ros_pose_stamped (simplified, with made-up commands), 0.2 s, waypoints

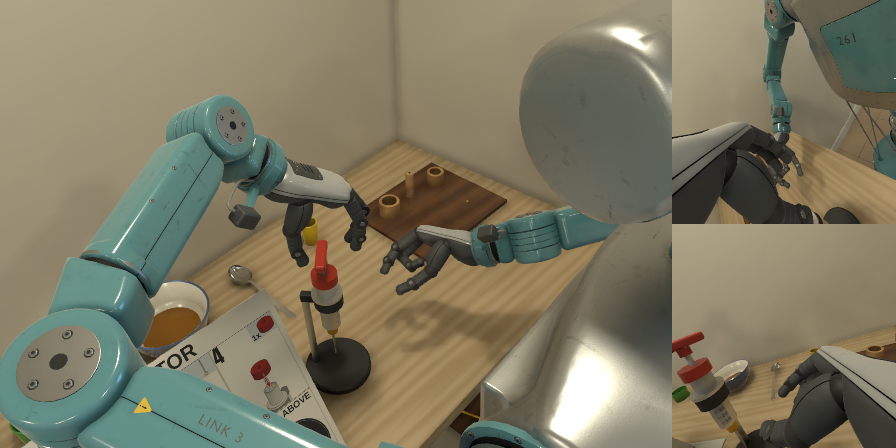R 440 -123 162, 29 82 -50, 94 -33 1, 20, tips 16 22 125, 16 71 125, 7 43 74. L 419 23 346, 0 1 -100, 34 94 1, 54, tips 16 -12 125, 24 -81 126, 6 -82 126. Base. Camera -16 375 857, 58 -49 -65, -71 -70 -10
right_pose: {position: {x: 0.4401, y: -0.1233, z: 0.1618}, orientation: {x: -0.706, y: -0.500, z: -0.411, w: 0.287}}
right_gripper: {position: 0.0204}
right_thumb: {thumb_x: 0.0155, thumb_y: 0.0218, thumb_z: 0.1246}
right_index: {index_x: 0.0156, index_y: 0.0712, index_z: 0.1254}
right_middle: {middle_x: 0.0065, middle_y: 0.0431, middle_z: 0.0739}
left_pose: {position: {x: 0.4189, y: 0.0230, z: 0.3458}, orientation: {x: 0.175, y: 0.985, z: 0.003, w: 0.001}}
left_gripper: {position: 0.0542}
left_thumb: {thumb_x: 0.0155, thumb_y: -0.0122, thumb_z: 0.1246}
left_index: {index_x: 0.0239, index_y: -0.0813, index_z: 0.1258}
left_middle: {middle_x: 0.0061, middle_y: -0.0815, middle_z: 0.1257}
base: {forward: 0.0000, left: 0.0000, turn_left: 0.000}

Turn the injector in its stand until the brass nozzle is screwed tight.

right_pose: {position: {x: 0.4403, y: -0.1234, z: 0.1612}, orientation: {x: -0.706, y: -0.500, z: -0.411, w: 0.287}}
right_thumb: {thumb_x: 0.0159, thumb_y: 0.0219, thumb_z: 0.1246}
right_index: {index_x: 0.0155, index_y: 0.0709, index_z: 0.1254}
right_middle: {middle_x: 0.0065, middle_y: 0.0433, middle_z: 0.0737}
left_pose: {position: {x: 0.4174, y: 0.0236, z: 0.3453}, orientation: {x: 0.174, y: 0.985, z: -0.001, w: -0.002}}
left_gripper: {position: 0.0544}
left_thumb: {thumb_x: 0.0158, thumb_y: -0.0117, thumb_z: 0.1246}
left_index: {index_x: 0.0239, index_y: -0.0815, index_z: 0.1258}
left_middle: {middle_x: 0.0060, middle_y: -0.0816, middle_z: 0.1256}
base: {forward: 0.0000, left: 0.0001, turn_left: 0.000}
